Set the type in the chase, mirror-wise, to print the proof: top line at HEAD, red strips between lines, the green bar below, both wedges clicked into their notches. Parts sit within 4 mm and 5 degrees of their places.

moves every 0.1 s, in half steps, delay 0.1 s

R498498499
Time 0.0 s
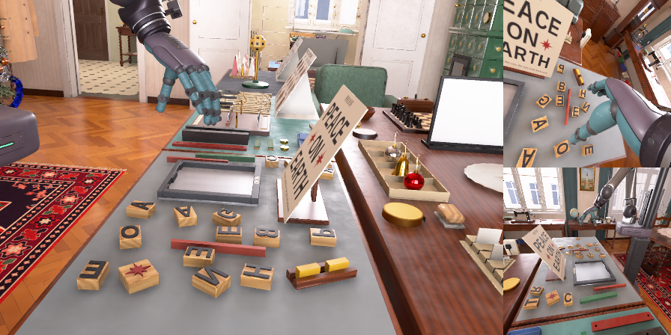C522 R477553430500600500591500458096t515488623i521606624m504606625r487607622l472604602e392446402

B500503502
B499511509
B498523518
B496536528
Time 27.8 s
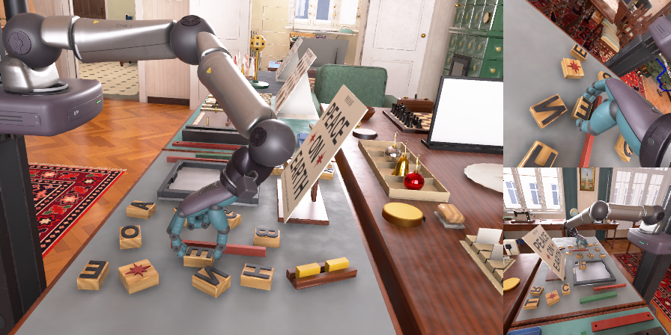C522 R486610406500600501400500509047t515516624i523578625m506578625r490540562l479539556e472526476

R501420531500472500500i500494500r500501497l501501498
R505428558500450500500e486448608
R509450584500428500500r500501498l500501498e476454643
R511476602498414500500e464464662
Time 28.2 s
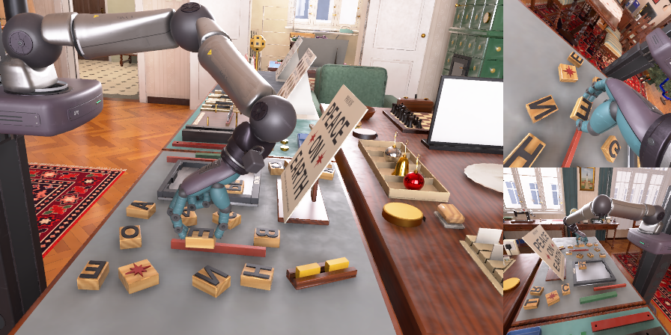C522 R486600409500600501400500497047t515516624i524578626m506578625r490541559l479540554e472519484

R511490608498406500500e450464666
R511496610498402500500r499501499l500501499e438464658
R509498611500402500500e427460646
R511498610500402502500e418458634
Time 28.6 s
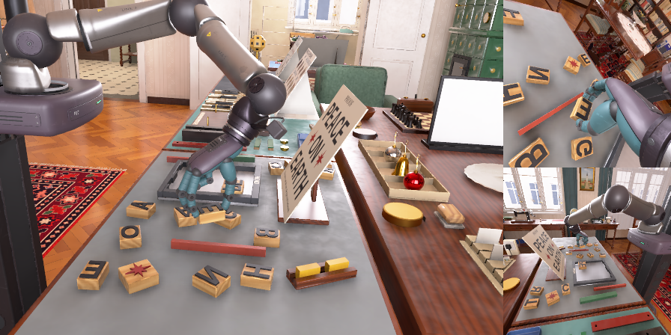C522 R489597426500600500413500451047t515516624i524578626m506578625r490541557l479541552e465512509

R511498610500402502500r500501499l500500499e413458621
R511498610500402500500
R511500610500402500500
R511498610500404500500
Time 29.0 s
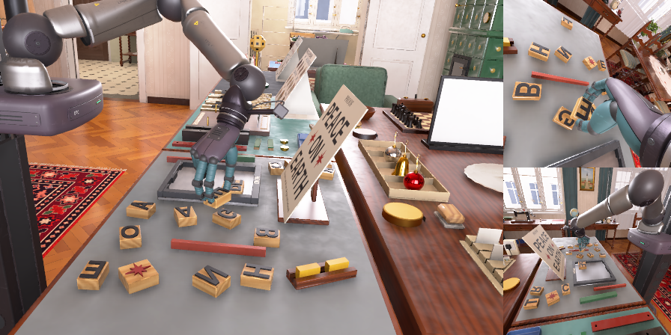C522 R491597443500600501451500413047t515516624i524578626m506578625r490542556l478542551e452505529

R511498610498404500500
R511498610500404500500
R511500610500402500500
R511500610500402500500
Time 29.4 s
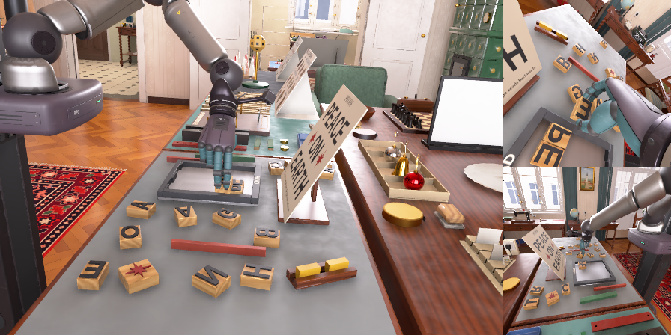C522 R493597461499600500502500400047t515516624i524578626m506578625r490542556l478542551e437497540

R511500610500402498500
R509498611500402498500
R509498609500404498500
R511498610500404500500
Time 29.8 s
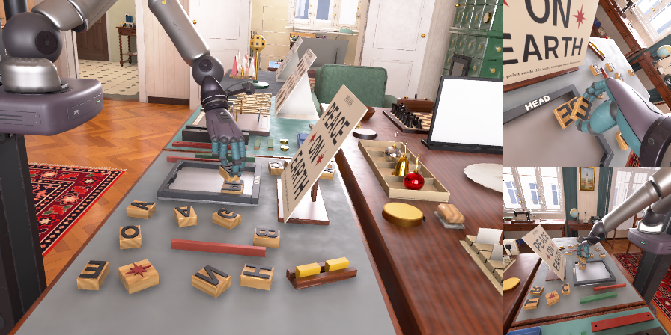C522 R495597479499600499553500415047t515516624i524578626m506578625r490542556l478542551e427486541

R511498608500404500500
R513498608502402500500
R510498606502404500500
R510504594502416500500
